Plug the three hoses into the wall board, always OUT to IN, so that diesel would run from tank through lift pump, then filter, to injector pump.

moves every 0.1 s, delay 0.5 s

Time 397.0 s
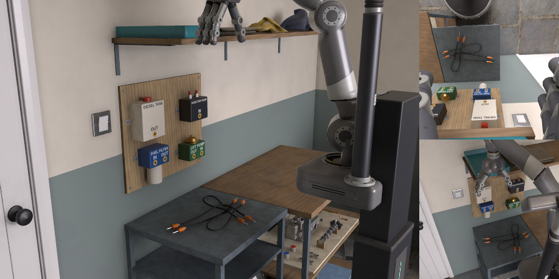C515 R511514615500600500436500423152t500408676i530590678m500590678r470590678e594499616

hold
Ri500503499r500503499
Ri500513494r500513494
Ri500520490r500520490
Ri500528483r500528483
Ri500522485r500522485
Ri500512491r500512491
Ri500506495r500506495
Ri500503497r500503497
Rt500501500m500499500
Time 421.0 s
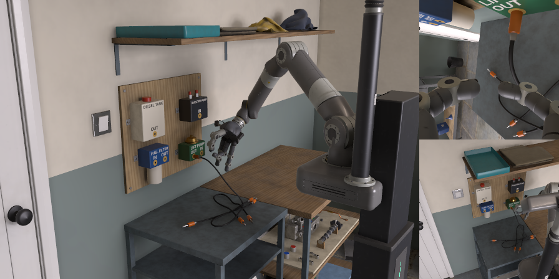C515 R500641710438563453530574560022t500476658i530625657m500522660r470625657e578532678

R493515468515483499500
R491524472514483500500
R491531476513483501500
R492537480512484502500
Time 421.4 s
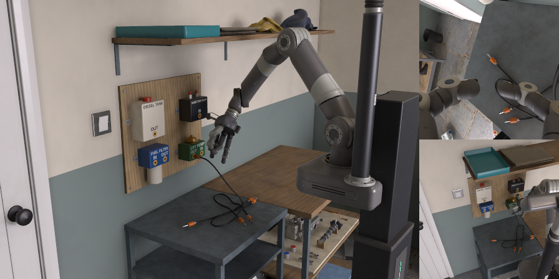C515 R498634691454577456515555582022t500476658i530625657m500522660r470625657e577517659

R492540483511485503500
R492541485510485503500
R493541487510486504500
R493541488509486504500
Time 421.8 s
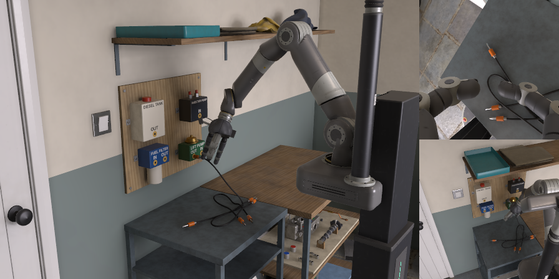C515 R496641679464586463495537593022t500476658i530625657m500522660r470625657e574515654

R494540489509486505500
R494539491508487505500
R495537492507489505500
R495533493507490505500
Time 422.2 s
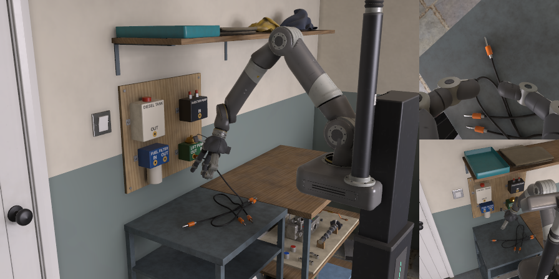C515 R492658671469590470470521593022t500476658i530625657m500522660r470625657e567521655

R496527494506491505500
R498519496504494504500
R499512498502497502500
hold
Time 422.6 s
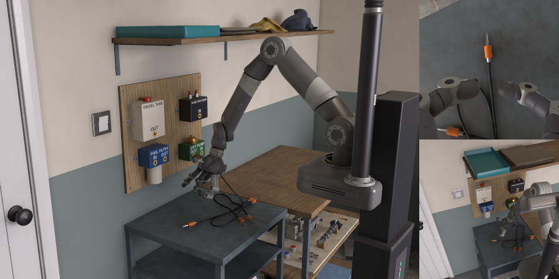C515 R489677666469592475450506586022t500476658i530625657m500522660r470625657e560530662

hold
hold
hold
R498502498
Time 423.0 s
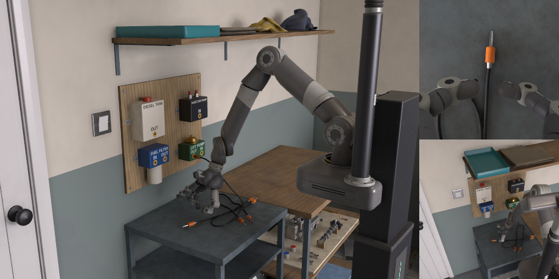C515 R487689664466591478438495578022t500476658i530625657m500522660r470625657e559539671

R495505496
R490509494500501500500
R487513492500502500500
R485515490500502500500
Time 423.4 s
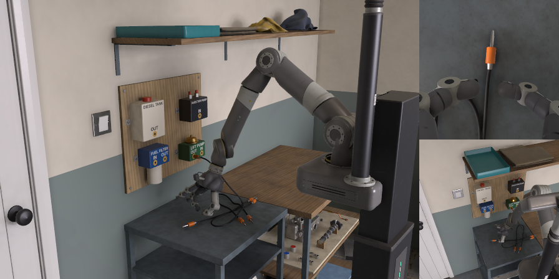C515 R487690663465591478437495578022t500476658i530625657m500522660r470625657e558540672

R485517491500502501500
R489516494500502501500
R495514498
R499510499
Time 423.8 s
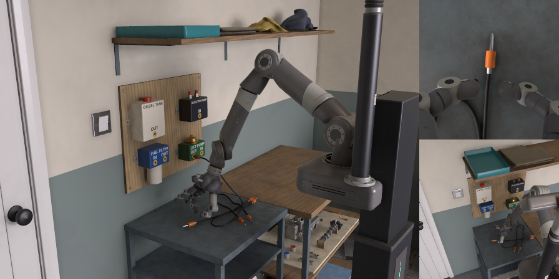C515 R485693662465591478438495578022t500476658i530625657m500522660r470625657e556543671

R500506500
Rr500499501
hold
Rr500498502
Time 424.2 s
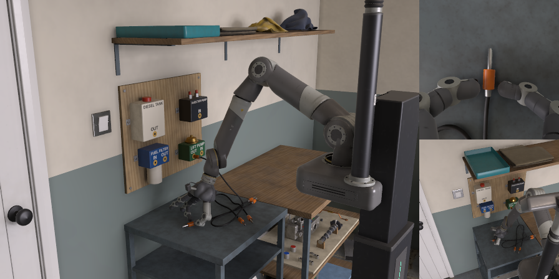C515 R479700658464591479440495580022t500476658i530625657m500522660r470625657e551550671

Rt500499503
Rt500502502m500496500
Rt500503502m500495500r500499501
Rm500495500
Rt500503502m500495500
Rm500495500
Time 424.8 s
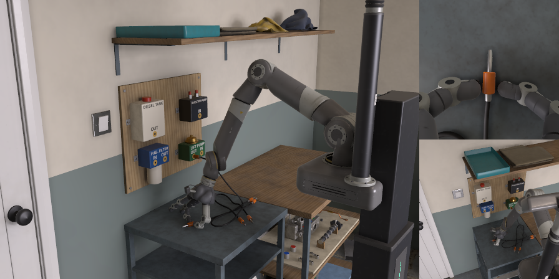C515 R479702658464591479441495580021t500477656i530625657m500521660r470626656e550551672

Rt500502502m500499500
Rt500503499i500497503m500491495r500496503
Rt500510495i500493506m500480488r500493506
Rt500515491i500493506m500473481r500493506
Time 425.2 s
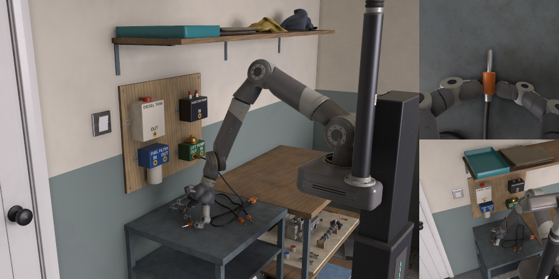C515 R479702658464591479441495580013t500480656i530625657m500516660r470626656e550551672

Ri500492506m500475483r500493506
Rt500517491i500492506m500473482r500493506
Ri500492506r500493506
Ri500492505
R501501500i500492505r500493506
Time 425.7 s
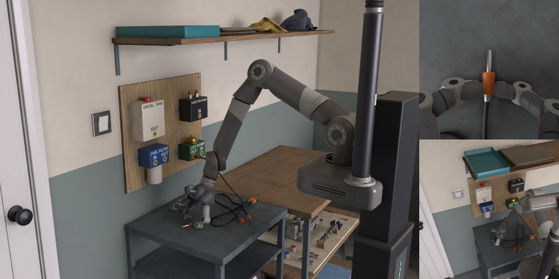C515 R479702658464591480441495580009t500481656i530623659m500514659r470625656e550551672

R501498500t500516491i500492505
R501492500i500492505r500492506
R502486500i500492504r500492506
R503483501t500515491m500475483r500492506
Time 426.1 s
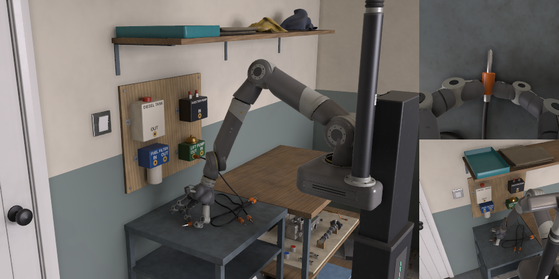C515 R478702658464591480441494580008t500482656i530613666m500513659r470624658e550551672

R503484502t500512494i500495502m500479488r500492505
R503487503t500508496i500493503m500484491r500492505
R503492502t500507497m500487493r500492505
Ri500496501r500492505
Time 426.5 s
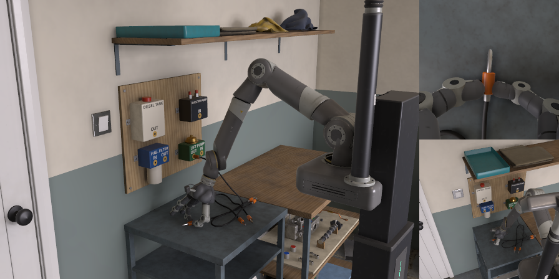C515 R479699658464591480441494580008t500482656i530602673m500513660r470617663e551548671

Ri500500499r500492505
Ri500502499r500491504
hold
R500499500
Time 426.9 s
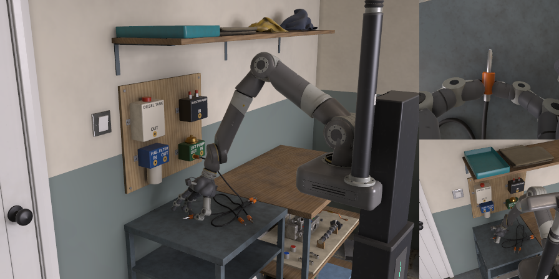C515 R480693659464591480441494580008t500482657i530596676m500513660r470609669e553544669

R499496500499502499500r500498501
R497491500497506497500
R495484500494510496500
R493479500492513495500t500508495i500501500m500486492
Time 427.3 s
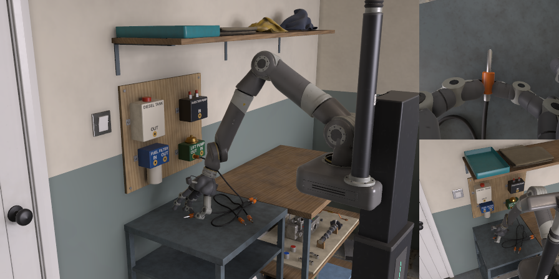C515 R480693659464591479441495580008t500482657i530592677m500513660r470599674e553543669

R492476500490516494500t500510494m500483490
R491473500489517494500t500512493m500481488
R491472500488518495500t500514492m500478486
R491472501488518496500t500515491m500476484
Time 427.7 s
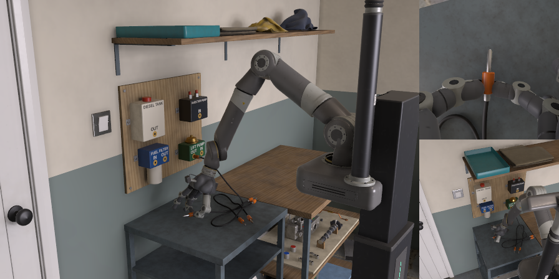C515 R480691659465591479444498583008t500482657i530594676m500513660r470595676e552541666

R491473501488518497500t500517490m500473482
R490473501487518498500
R491473502487518499500t500518489m500472481
R491473502487518500500
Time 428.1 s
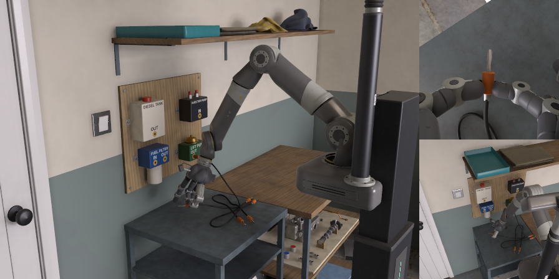C515 R476680659467591474466514593008t500482657i530595676m500513660r470594676e551535657

R491473501487517501500
R491473500487517502500
R492473500488518503500
R493473500488518504500
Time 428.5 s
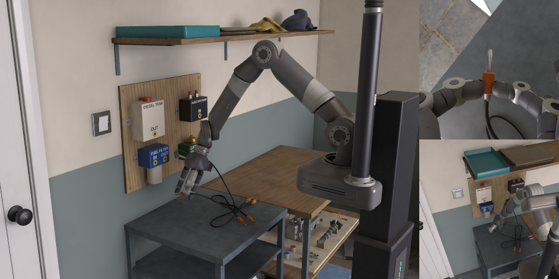C515 R471666659462586466497536593008t500482657i530595676m500513660r470594676e554530654

R492473500488517504500e512489496
R489476502489516504500
R483484506492513504500
R480492511495509503500
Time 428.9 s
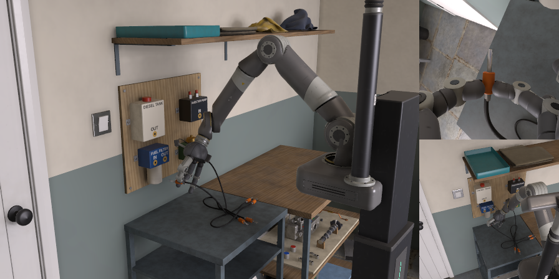C515 R467655659452579462518551584008t500482657i530595676m500513660r470594676e558526654

R483498511
R489500508499501501500
R495500504
R499500501
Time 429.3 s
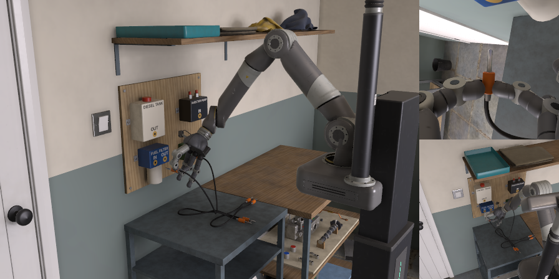C515 R463643660438569463535566566008t500482657i530595676m500513660r470594676e563522653

hold
hold
R496500503
R492500505500499499500
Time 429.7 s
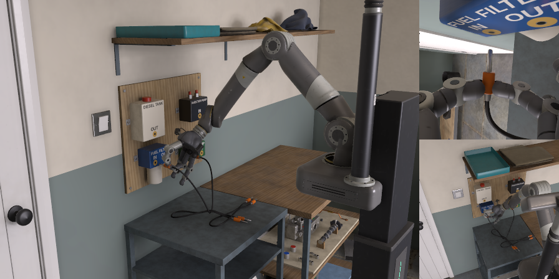C515 R456641664433566465539570560008t500483657i530595676m500513660r470594676e561524654

R492500505
R494500503499500499500
R496499503
R496500504
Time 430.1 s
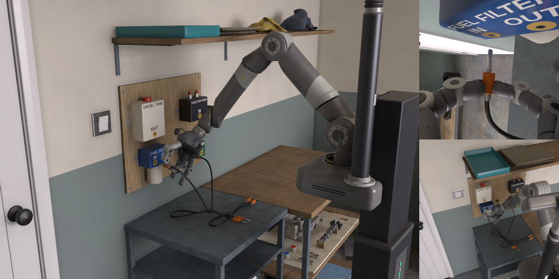C515 R455641664433566465538571559008t500483657i530595676m500513660r470594676e561524655

R496500504
R496500503
hold
hold
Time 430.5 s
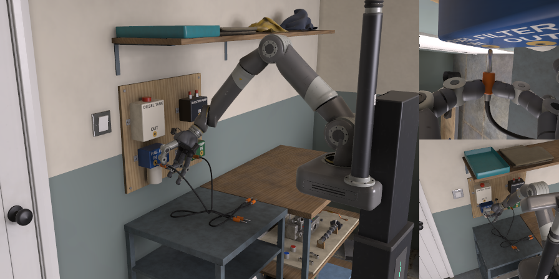C515 R452642666434566464539571559008t500483657i530595676m500514660r470594676e559526655

hold
hold
R497500502
R495500503t500518488m500470480
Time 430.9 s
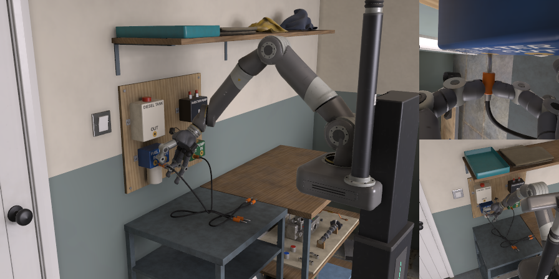C515 R450642668434566464539571559007t500483657i530595676m500513660r470594676e558528656

R494500504
R493500505
R493500505
hold
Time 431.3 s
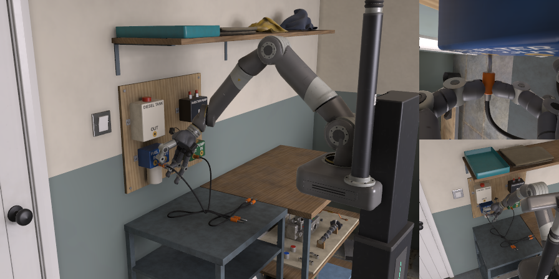C515 R450641668434566464539571559007t500483657i530595676m500513660r470594676e558528656

hold
hold
hold
R499500500t500510494m500484491
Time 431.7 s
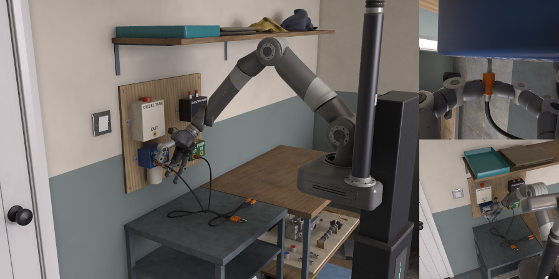C515 R449641669434566464539571559007t500483657i530595676m500513660r470594676e557529656

R500500500t500501500m500499500
R500500500500500500500t500498500m500501500
R501500499t500497500m500502500
R502502496t500496500m500503500
R504503494500501499500t500496500m500503500
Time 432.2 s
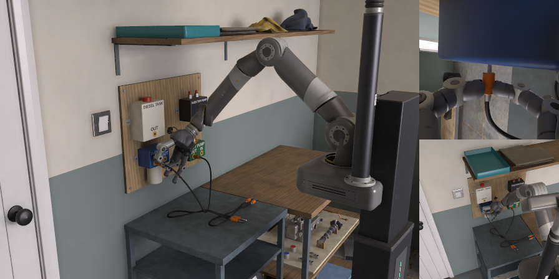C515 R448641669434566464539571559007t500483657i530595676m500513660r470594676e556529656

R505503493t500496500m500503500
R505503494
R503502496499500500500t500501500i500513493m500502499r500514493
Ri500519489r500517491
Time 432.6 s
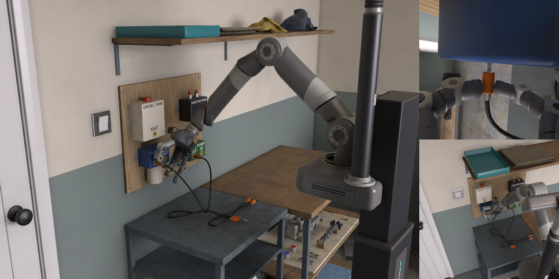C515 R449641669434566465539570559012t500480657i530595676m500516661r470594676e557529656

R501500500t500502501i500519488r500517490
Ri500516489r500516489
Ri500512491r500514490
Ri500508493r500510492
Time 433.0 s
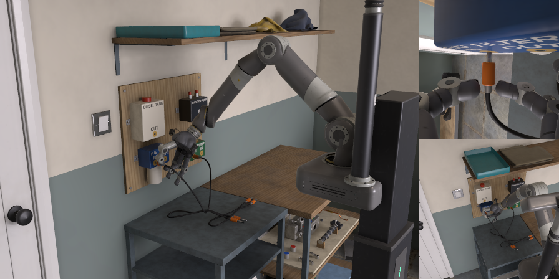C515 R450643666434567465540570559019t500476657i530595676m500519661r470595676e557528655

Rt500505500i500505496m500495500r500505495
Rr500502498
Rm500495500
Rt500504500m500495500
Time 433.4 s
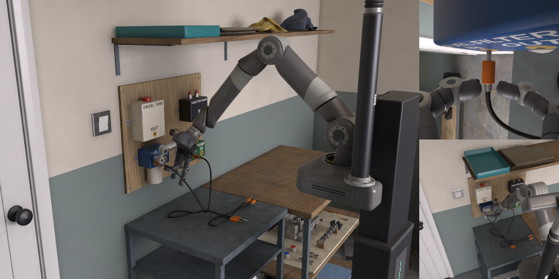C515 R451643666434567465540571558018t500478658i530620661m500520660r470620661e558528655

Rm500495500
Rt500498500m500495500
Rt500500499m500499499
Rt500508495i500498502m500487492r500501499
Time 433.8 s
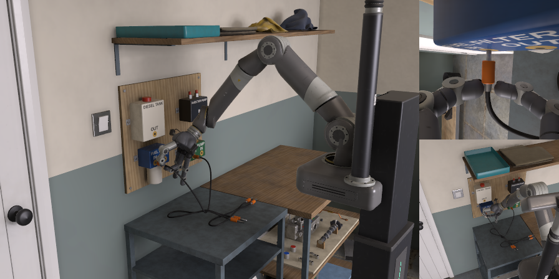C515 R451643666434567465540571558011t500482658i530625657m500516660r470621661e558528655

Rt500516491i500494505m500477484r500497502
Rt500521487i500491508m500470478r500494505
Ri500492507r500493506
Ri500492506r500495504
Ri500492506r500495503
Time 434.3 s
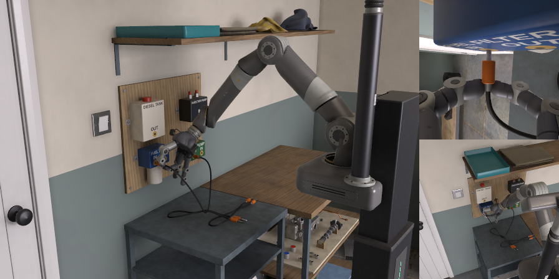C515 R451643666434567465540571559006t500482658i530625657m500512661r470622660e558528655

Ri500494504r500496503
Rr500497502
Rr500496503
R499500502i500502499r500498501
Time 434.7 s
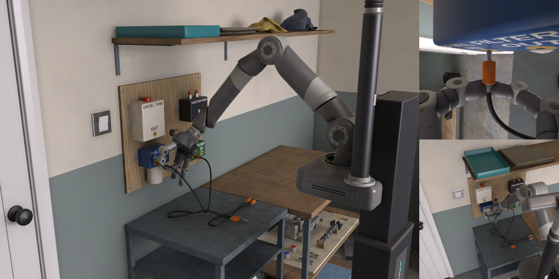C515 R451643666434567465540571558001t500486656i530616664m500510659r470613667e557528655

R497500503
R494499505
R492499507r500497501
R490499509
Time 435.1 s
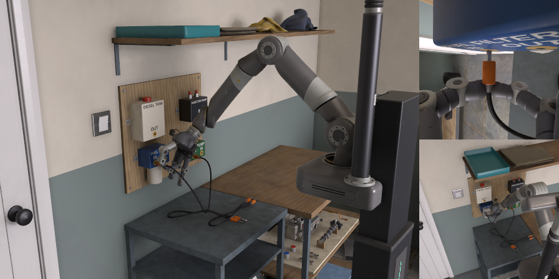C515 R451643666434567465540571558001t500486656i530606672m500510659r470609669e557528655

R489499510m500471480r500495503
R488499511t500518490r500494503
R486499513
R489500510
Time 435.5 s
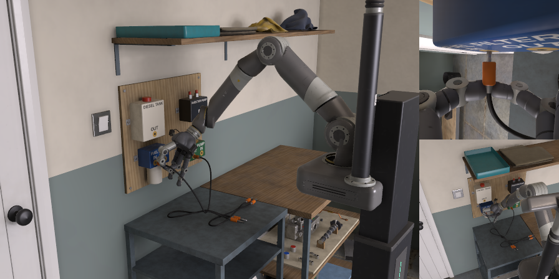C515 R450643666435567464540571558001t500486656i530606671m500510658r470607671e557528655

R493499509r500497501
Rr500497501
hold
hold
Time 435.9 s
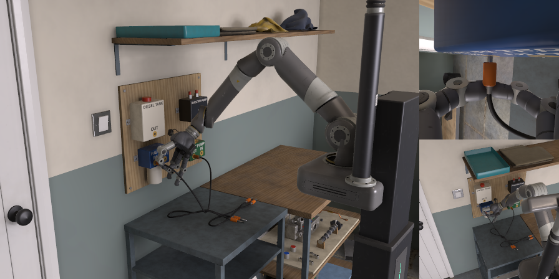C515 R448643668434566465540571558001t500486656i530607671m500510658r470600674e555530656

R495499507
R497499506
R499500504
R501500503
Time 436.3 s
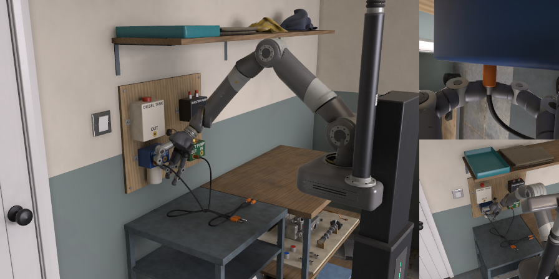C515 R447643668434567465540571558001t500486655i530607671m500510658r470596676e555530656

R503500502
R504500500
R504500500
hold
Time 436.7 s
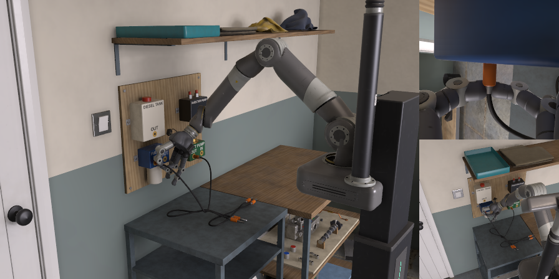C515 R447643668434566465540571558001t500486656i530607671m500510658r470595676e555530656

R504500500500500500500
hold
R501499500
hold
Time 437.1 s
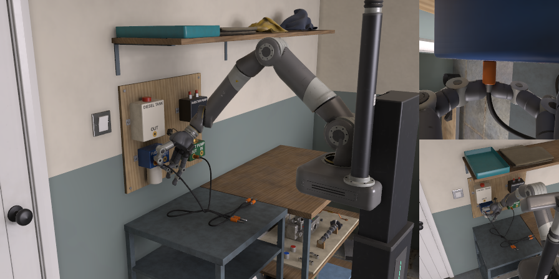C515 R448643668434567465540571558001t500486657i530607671m500510659r470595676e556529656

Rt500519488m500470478r500499500
hold
R501499500
hold
hold
